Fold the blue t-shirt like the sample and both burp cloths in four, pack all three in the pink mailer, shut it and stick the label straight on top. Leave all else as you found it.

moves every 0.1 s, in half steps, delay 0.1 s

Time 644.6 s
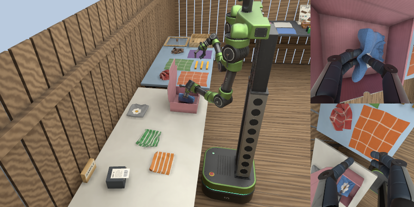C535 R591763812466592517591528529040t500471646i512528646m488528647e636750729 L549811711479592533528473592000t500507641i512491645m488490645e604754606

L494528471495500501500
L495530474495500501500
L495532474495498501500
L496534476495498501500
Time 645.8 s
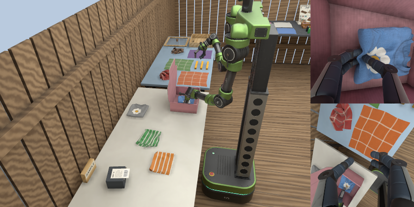C535 R591763812466592517591528529040t500471646i512528646m488528647e636750729 L546827703476594524527482595000t500507641i512491645m488490645e604754605

hold
hold
L501498498496500502500
L499498497493500503500t500493496i500507496m500508496
L501496498491498504500t500508502i500494500m500495500
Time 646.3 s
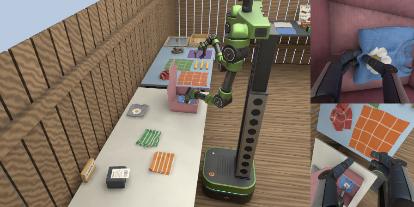C535 R591763812466592517591528529040t500471646i512528646m488528647e636750729 L546828703476594523527484595000t500507641i512491645m488490645e604754606

L501496498489498503500t500518504i500485502m500486502
L501496498489498503500t500520504i500484502m500484502
L501496498489498503500
L501498498489498503500t500506501i500495501m500495501
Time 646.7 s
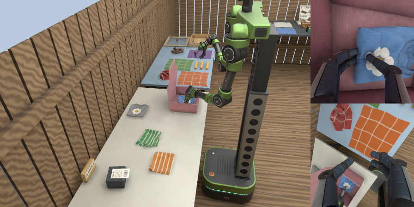C535 R591763812466592517591528529040t500471646i512528646m488528647e636750729 L546827703474595517526490596029t500524645i512478646m488477646e603754607

L501496498489498503500t500501500m500499500
L501486498491500504500
L501474498493500503500
L501458498495500501500
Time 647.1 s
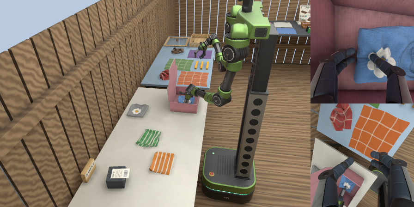C535 R591763812466592517591528529040t500471646i512528646m488528647e636750729 L546827702473596511525496597035t500526645i512475647m488475647e603753608

L502446497495498501500
L502436497
L500432496t500501501i500499500m500499500
L500432493
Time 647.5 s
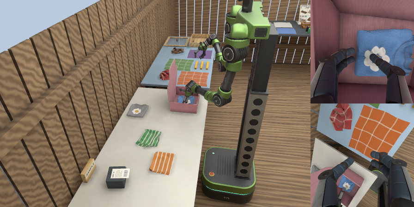C535 R591763812466592517591528529040t500471646i512528646m488528647e636750729 L546817702472596508525499597034t500526645i512475647m488475647e603754608

L498432492t500501500
L497432489m500499500
L496432488t500501500i500499500m500499500
L495432485t500501500m500499500
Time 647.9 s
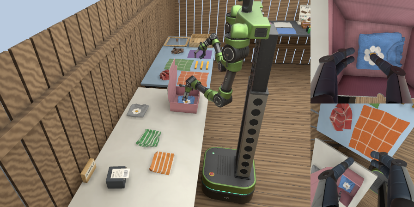C535 R591763812466592517591528529040t500471646i512528646m488528647e636750729 L546806701472596508525499597036t500527645i512474647m488474647e604754606

L494432482t500501500i500498500m500499500
L493432481m500499500
L494436480
L493444481
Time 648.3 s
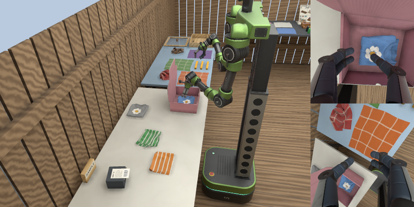C535 R591763812466592517591528529040t500471646i512528646m488528647e636750729 L545795699472596508525499597039t500528646i512472647m488473647e604754606

L495456485
L497472489
hold
hold
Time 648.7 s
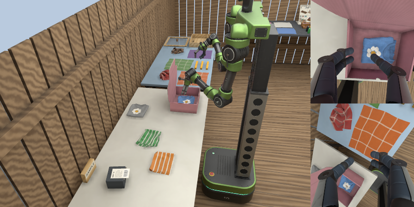C535 R591763812466592517591528529040t500471646i512528646m488528647e636750729 L544789697472596508525499597039t500528646i512472647m488473647e604754606

hold
L497498482
L491498464
L484500439
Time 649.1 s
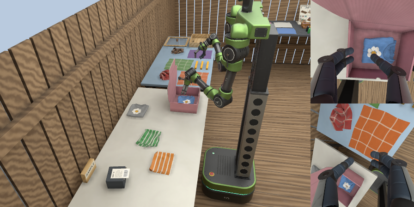C535 R591763813466592517591528529040t500471646i512528646m488528647e636750729 L543788695472596508525499597039t500528646i512472647m488473647e604754605

L479502419
L474502407
L471504405
L470504407
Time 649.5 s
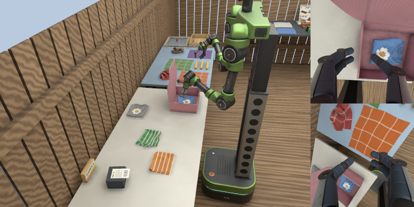C535 R591763812466592517591528530040t500471646i512528646m488528647e636750729 L540789683472596508525499597039t500528646i512472647m488473647e607755599

L468504410
L470506411
L469506416
L469506416
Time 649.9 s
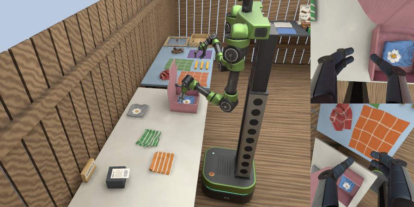C535 R591763812466592517591528529040t500471646i512528646m488528647e636750729 L535790668472596508525499597039t500528646i512472647m488473647e612755594

L469506420
L467508424
L465508427
L457510432
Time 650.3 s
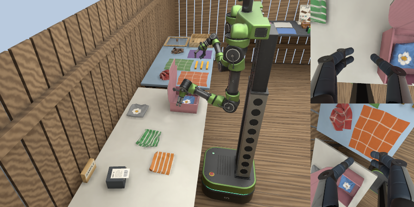C535 R591763812466592517591528529040t500471646i512528646m488528647e636750729 L529791655472596509525499597039t500528646i512472647m488473647e615755593

L451512435
L441516439
L432520442
L426522445
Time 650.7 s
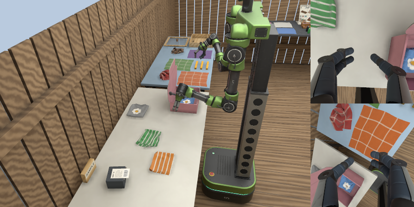C535 R591763812466592517591528529040t500471646i512528646m488528647e636750729 L519794644472596508525499597039t500528646i512472647m488473647e611755594

L421522449
L417524452
L415526455
L414530457
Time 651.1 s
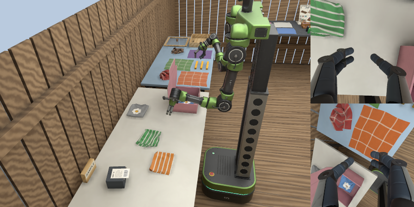C535 R591763812466592517591528529040t500471646i512528646m488528647e636750729 L507797636472596508525499597039t500528646i512472647m488473647e604755596

L414530460
L416532461
L418534462t500501500m500499500
L422536462
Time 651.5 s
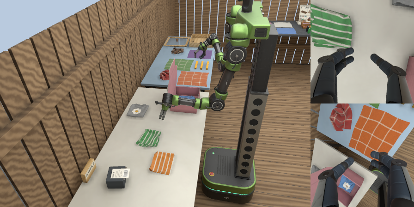C535 R591763812466592517591528529040t500471646i512528646m488528647e636750729 L491804629472596508525499597039t500529646i512472647m488473647e588752597

L427540465t500501500i500499500
L431544467m500499500
L434548469
L445546476
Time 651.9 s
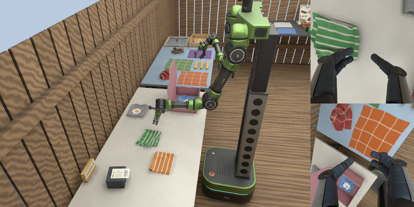C535 R591763812466592517591528529040t500471646i512528646m488528647e636750729 L479811624472596508525499597041t500529646i512471647m488472647e576748596

L458538481499500502500
L477522488
L490510494
hold
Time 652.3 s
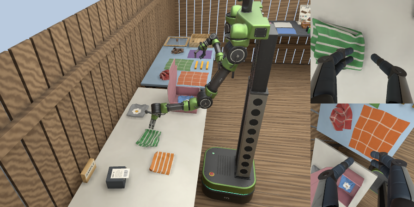C535 R591763812466592517591528530040t500471646i512528646m488528647e636750729 L474816621472596508525499597041t500529646i512471647m488471647e570745596

hold
L501498498
hold
L501502498498502499500i500501500
L499508497499504497500
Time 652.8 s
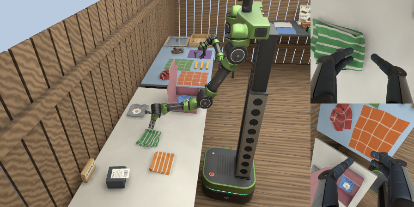C535 R591763812466592517591528529040t500471646i512528646m488528647e636750729 L473816621472596508525500597041t500530646i512471647m488471647e569745596

L499518497497508493500t500497499i500503499m500502499
L499530497495510492500t500494499i500505499m500505499
L499538497495512490500t500498500i500502500m500502500
L499542497495514490500t500495499i500505499m500505499
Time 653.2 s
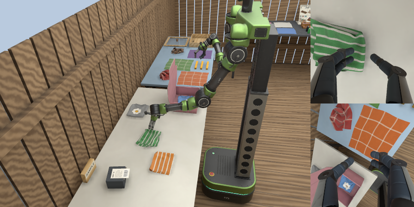C535 R591763812466592517591528529040t500471646i512528646m488528647e636750729 L473820621475597507529501596035t500526645i512475646m488474646e564742596

L499544497495512492500t500502500i500499500m500500501
L501544498
L504540498t500503501
L504532498t500501501m500499500
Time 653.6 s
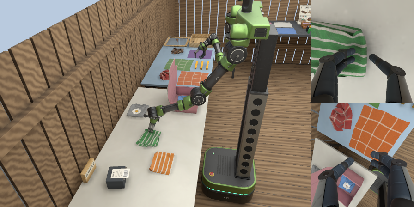C535 R591763812466592517591528530040t500471646i512528646m488528647e636750729 L473827621480598506535502594035t500527645i512475646m488475647e557737597

L503520499
hold
hold
hold
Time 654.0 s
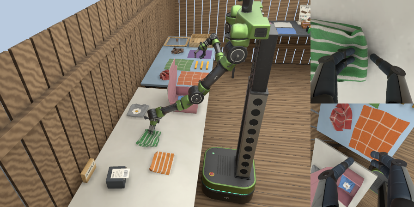C535 R591762812466592518591528529040t500471646i512528646m488528647e636750729 L473830621479598506535502594036t500527646i512474646m488474646e555735597

hold
L502504497t500498499i500501500m500500501
L500504496t500492498i500505499m500504499
L501504494t500496500i500504500m500504501
L501504494t500497500i500502500m500502501
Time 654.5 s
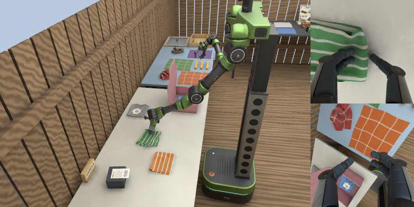C535 R591763812466592517591528529040t500471646i512528646m488528647e636750729 L473831621479598505535502594030t500523644i512477646m488476645e554735597

L501504494t500490497i500508498m500508499
L501504494t500480492i500516495m500516496
L501504494t500478490i500518494m500518494
Lt500484493i500515495m500516495
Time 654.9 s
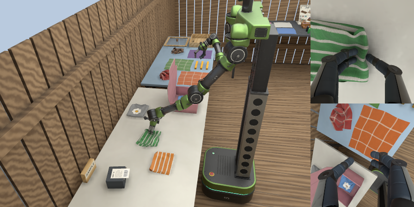C535 R591763812466592517591528529040t500471646i512528646m488528647e636750729 L472831620479598505535502594006t500510640i512487643m488486644e553734597

L501500494t500489495i500511496m500512496
L502500492i500511497
Lt500488495m500512496
L501502491i500511496m500512496
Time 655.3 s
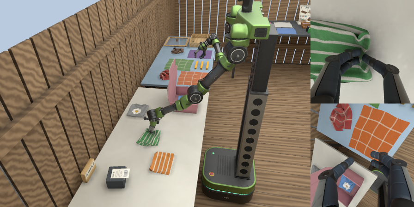C535 R591763812466592517591528529040t500471646i512528646m488528647e636750729 L472831619479598506535502594001t500508640i512490643m488489643e553734596

Lt500487495m500512496
L500502493t500486494i500512495m500513495
L501502491
Li500513495m500513495
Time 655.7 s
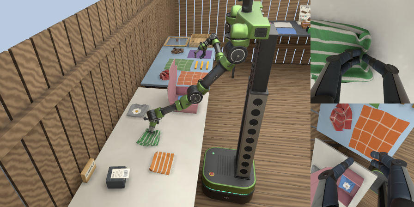C535 R591763812466592517591528529040t500471646i512528646m488528647e636750729 L472831619480598506535502594001t500508641i512490644m488489644e552734596

Lt500485493
hold
Lm500513495
Li500514494
Lm500514495
hold
L503496495
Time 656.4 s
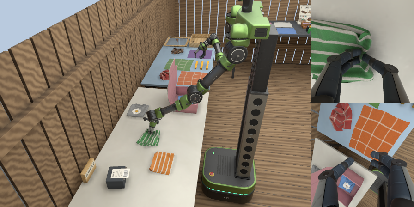C535 R591763812466592517591528529040t500471646i512528646m488528647e636750729 L472831618479598506535502594001t500508641i512490645m488490644e552733596

L501488494t500484492m500514494
L502472492
L501454491
L501442487i500514494
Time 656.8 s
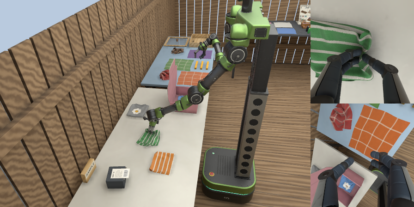C535 R590763812466592517591528530040t500471646i512528646m488528647e636750729 L472827617480598506535502594000t500507641i512491644m488489645e556736595

L500434484
L498432480
L496432476t500484492
L492434474
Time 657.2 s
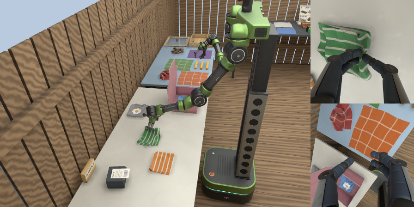C535 R591762812466592517591528529040t500471646i512528646m488528647e636750729 L471817615479598506535502594000t500508641i512491645m488489645e560739594

L492434474
L494436475
L496436476
L496438479
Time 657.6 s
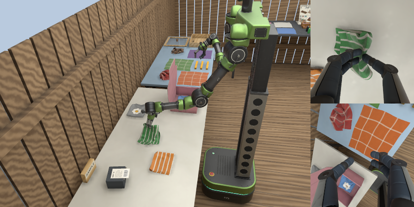C535 R591763812466592517591528530040t500471646i512528646m488528647e636750729 L470806611479598506535502594000t500507641i512491645m488489645e561740593

L498440485
L501442491
L508442498500498500500
L518440504500496500500
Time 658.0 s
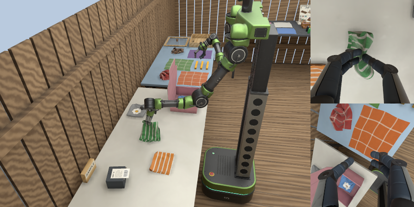C535 R591763812466592518591528529040t500471646i512528646m488528647e636750729 L470796609479598506535502594000t500507641i512491645m488489645e562740592

L530440509
L538440514502496501500
L546442516
L551446519502496501500
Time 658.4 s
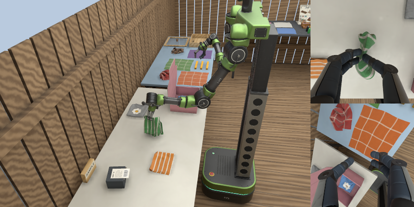C535 R591763812466592517591528529040t500471646i512528646m488528647e636750729 L475786611479598506533502595000t500507641i512491645m488489645e567743593

L553452521
L555462522501496498500
L552470522502496501500
L551480524
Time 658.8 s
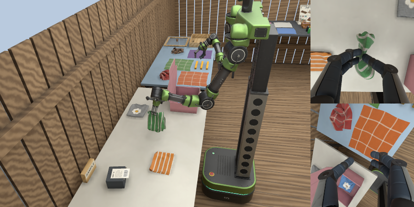C535 R591763812466592517591528529040t500471646i512528646m488528647e636750729 L483780615478597506530501595000t500507641i512491645m488489645e574747594

L550486526502498501500
L550488526501498498500
L549490527501498498500
L551490528
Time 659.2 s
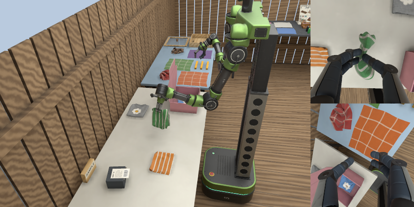C535 R591763812466592517591528529040t500471646i512528646m488528647e636750729 L490778619478597506529501596000t500507641i512491645m488489645e579749595

L550492530500498500500
L551492531
L553492532501498498500
L554494535503498499500
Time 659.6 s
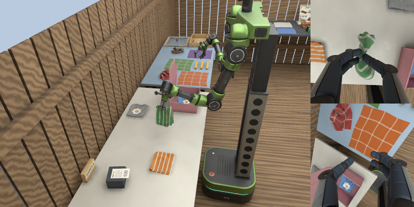C535 R591763812466592517591528529040t500471646i512528646m488528647e636750729 L500776625478597505528501596000t500507641i512491645m488489645e587752597

L555494536
L554494538502498501500
L556494539
L557496541501498498500
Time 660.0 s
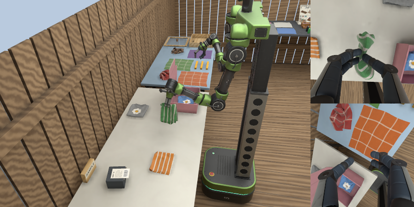C535 R591763812466592517591528529040t500471646i512528646m488528647e636750729 L508775632478597506527500596000t500507641i512491645m488489645e595753597

L557498541501498498500
L558498542
L560496544500498500500
L557496541502498501500
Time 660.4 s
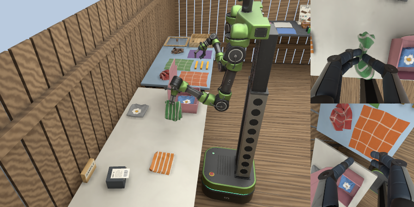C535 R591763812466592517591528529040t500471646i512528646m488528647e636750729 L518775640478597506526500597000t500507641i512491645m488489645e602754597

L546498535
L532500524
hold
L508500502501500498500
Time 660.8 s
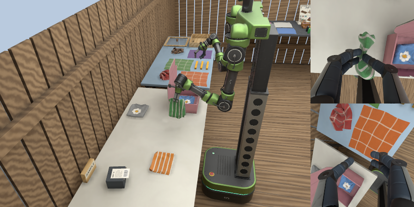C535 R591763812466592517591528529040t500471646i512528646m488528647e636750729 L524775645478597506525500597000t500507641i512491645m488489645e606755596

hold
hold
hold
hold
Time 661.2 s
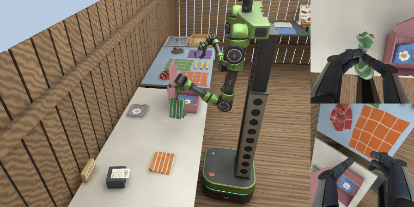C535 R591763812466592517591528529040t500471646i512528646m488528647e636750729 L524775645479597506525499597000t500507641i512491645m488489645e606755596

hold
L501498498
hold
hold
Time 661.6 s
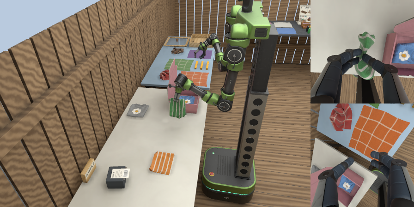C535 R591763812466592517591528529040t500471646i512528646m488528647e636750729 L524775645479597506525499597000t500507641i512491645m488489645e606755596

hold
hold
hold
hold
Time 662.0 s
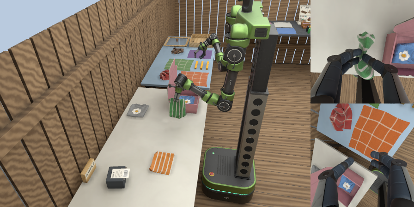C535 R591763812466592517591528529040t500471646i512528646m488528647e636750729 L524775645479597506525499597000t500507641i512491645m488489645e606755596

hold
hold
hold
hold
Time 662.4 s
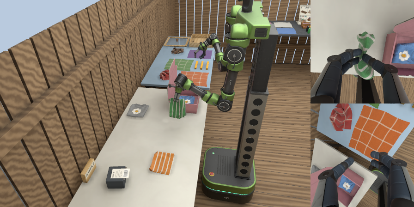C535 R591763812466592517591528529040t500471646i512528646m488528647e636750729 L524775645479597506525499597000t500507641i512491645m488489645e606755596

hold
hold
hold
L507500504
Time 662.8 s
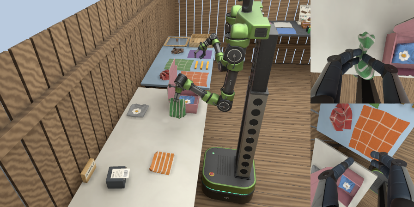C535 R591763812466592517591528529040t500471646i512528646m488528647e636750729 L524775645479597506525499597000t500507641i512491645m488489645e606755596

L513502510
L520506521
L526508530
L529508537
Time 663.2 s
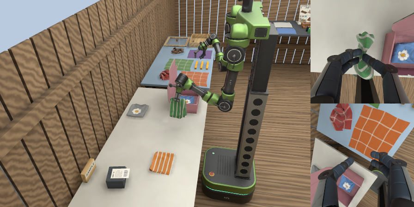C535 R591763812466592517591528529040t500471646i512528646m488528647e636750729 L526776648479597506525499597000t500507641i512491645m488489645e607755596

L529508537
L528508538
L528510538
L527510540
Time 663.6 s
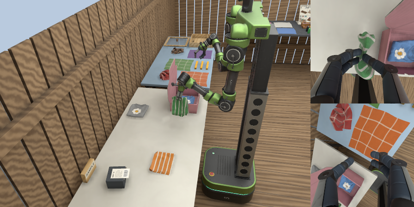C535 R591763812466592517591528529040t500471646i512528646m488528647e636750729 L531777655478597506525500597000t500507641i512491645m488489645e609755596

L526510539
L523508540
L522508541
L521508543
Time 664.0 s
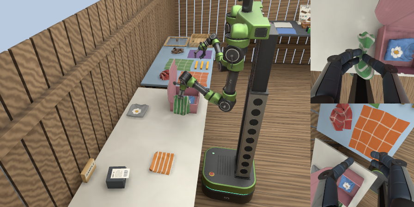C535 R591763812466592517591528529040t500471646i512528646m488528647e636750729 L534779661479597506525500597000t500507641i512491645m488489645e609755596

L519508542
L518508544497500501500
L515508544496498502500
L515506544493498503500
